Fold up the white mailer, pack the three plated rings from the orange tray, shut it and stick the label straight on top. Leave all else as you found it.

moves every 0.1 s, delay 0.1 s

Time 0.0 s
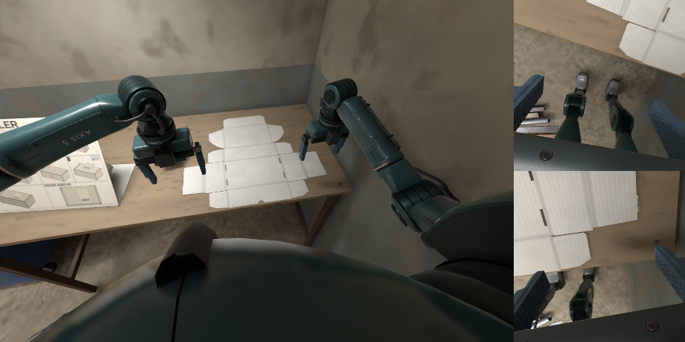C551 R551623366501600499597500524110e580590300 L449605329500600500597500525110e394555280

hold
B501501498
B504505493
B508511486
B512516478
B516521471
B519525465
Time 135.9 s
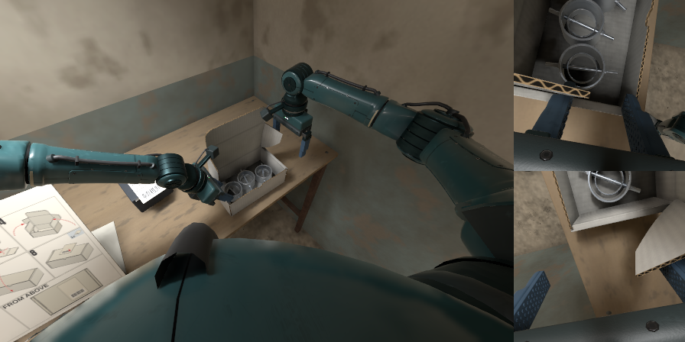C551 R524617370502600500440501580110e578563320 L476634335542586530560499420050e399544287

R482506484506500506500
R479507487508500507500
R475507492508499507500
R472506497507498506500
R473504504504499504500
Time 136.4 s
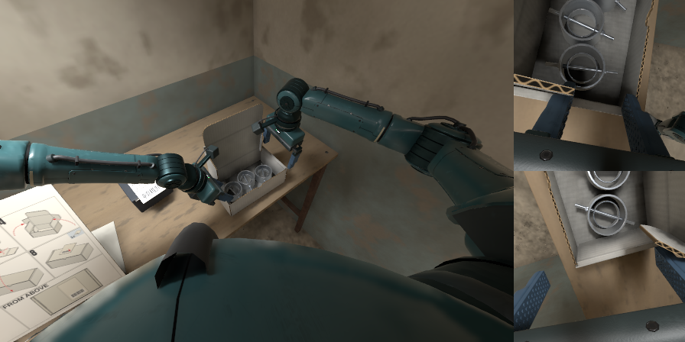C551 R514620365491599513441484579110e581568317 L476634335542586530560499420050e399544287

R475502509
R480501512
R484501511
R490501509
R494501507
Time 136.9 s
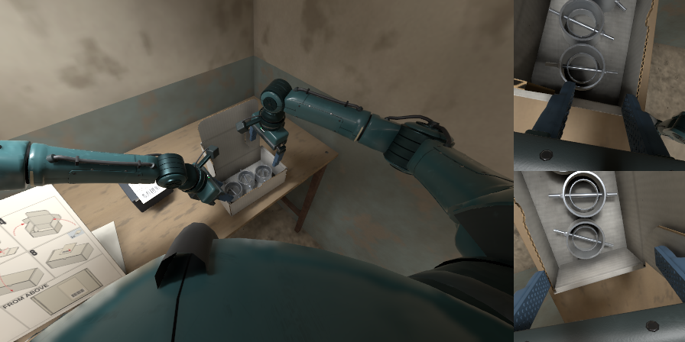C551 R504620369490599514441483579110e572568319 L476634335542586530560499420050e399544287

hold
R498501503
hold
R501501499 L498510500499499502508
R512500486498499498500 L497497499
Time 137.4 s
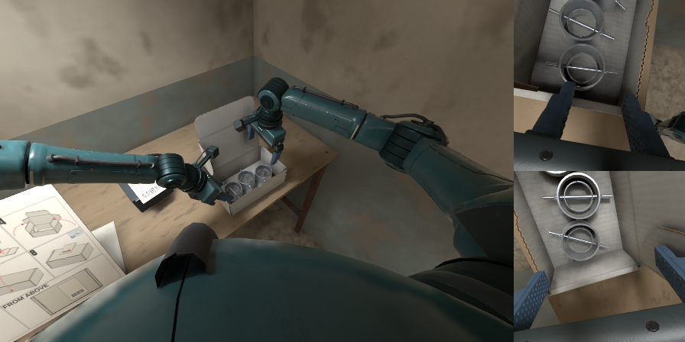C551 R504620369490598514441483579110e571568320 L476634335542586530560499420051e399544287

R524498472495499496494 L493484497500499503500
R532496463493500495500 L481474493503498506493
R532492463493500495491 L464476490507496511484
R521477472495500496500 L448488489510494518500
R506459485497500498496 L440499491513492523487
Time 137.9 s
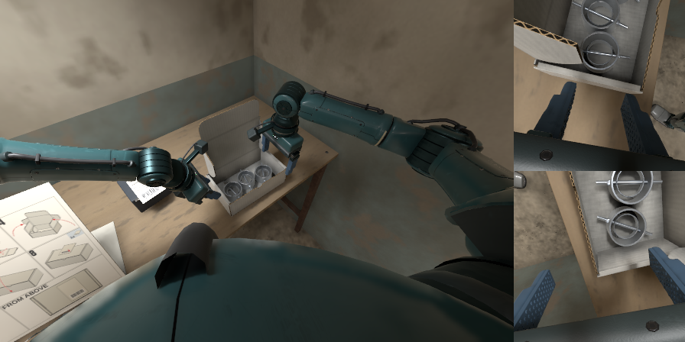C551 R517616353496600505439494579098e584567315 L462625331526588539563515424042e390537280

R493449498e493478512 L437503492514491526500
R485449505499500499496 L437503492514491526500
R479451511499500499500 L438500491514491524500e483512481
R476455516499500499495e470470519 L441500490513492522500e480520476
R472459521499500499500e468461519 L450500489509494517500e480523471
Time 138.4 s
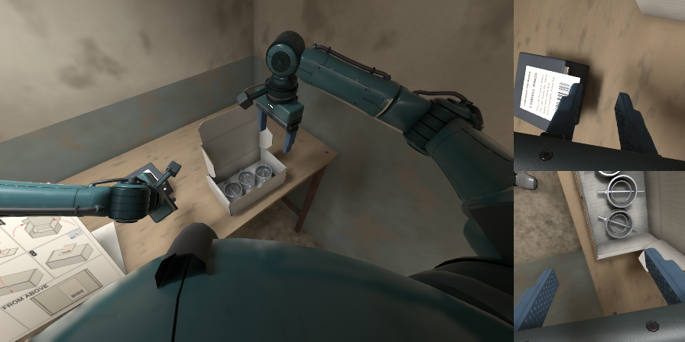C551 R509590356497600503439496579085e575555323 L430625327482577561557558442035e381542270

R470463526499500499496e463460516 L462500492505496511500e484516475
R468469529e456469512 L479500496503498505500
R466474531500500499500e449475508
R465479532500501499500e444477504 L499501499
R465483532500501499500
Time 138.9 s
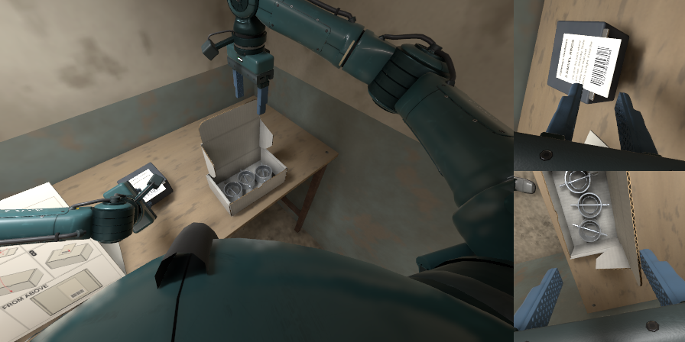C551 R492574371499600500439499580081e551538328 L420625324473572564553567448035e377546263

R469490528500500499500
R474496522
R485500514
R494501507
hold
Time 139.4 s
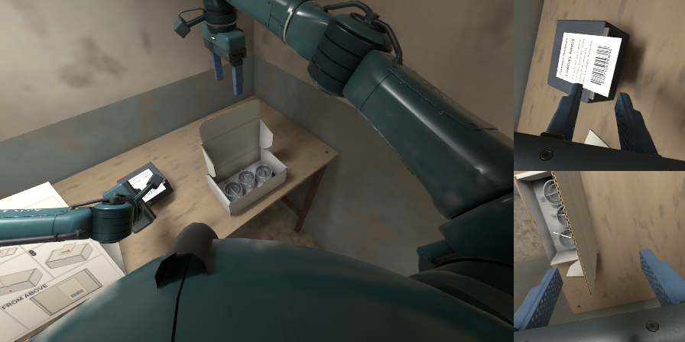C551 R481571380500600500439501580081e529531324 L420625324473572564553567448035e377546263

hold
hold
hold
R500501499
L500500499
R500500499
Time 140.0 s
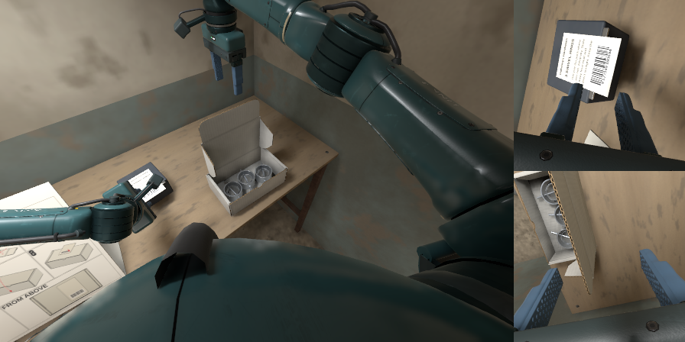C551 R481571380500600500439500580081e529531324 L420625324473572564553567448035e376546263

L500500499
hold
hold
R498510504
R495521507
R494527508500501500500
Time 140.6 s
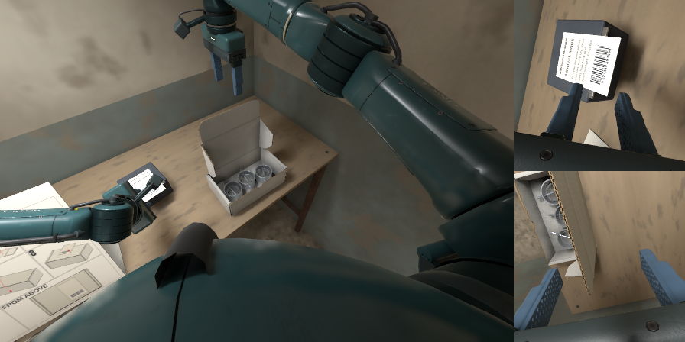C551 R480574381500600500439500580081e526532324 L420625324473572564553567448035e376546263

R495525507
R498518504
R499511501
hold
hold
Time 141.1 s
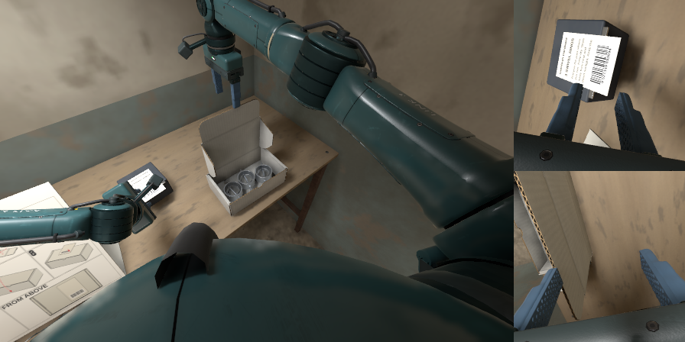C551 R479583383500600500440500580081e522535322 L420625324473572564553567448035e376546263

hold
R504504495
R509505488
R510507486
R508510489
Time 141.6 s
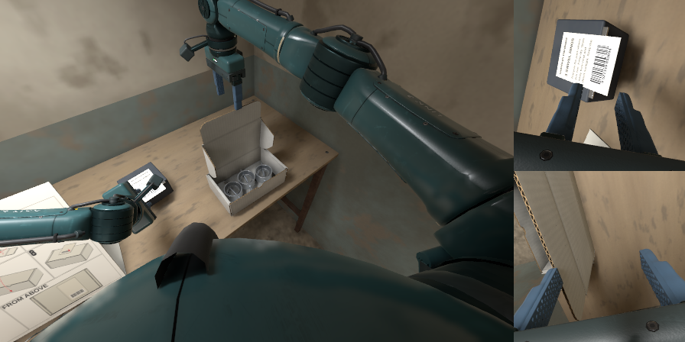C551 R481583380500600500440500580081e533539326 L420625324473572564553567448035e376546263

R507511489
R508512488e527510504
R510516486500500501500
R512521483
R512528483501500501497
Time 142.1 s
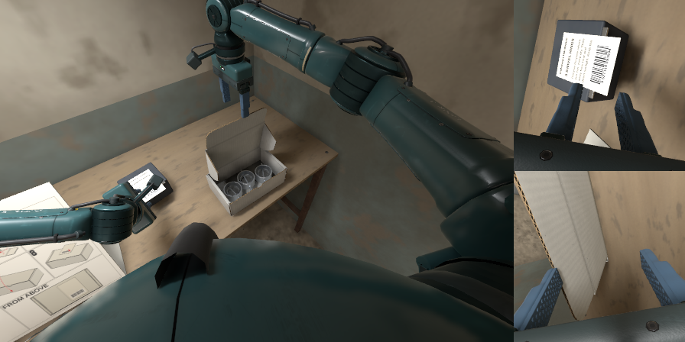C551 R486585373501600499440501580082e545543328 L420625324473572564553567448035e376546263

R511534484
R508536487
R507532489501500501495
R505528491
R504525494500501501486
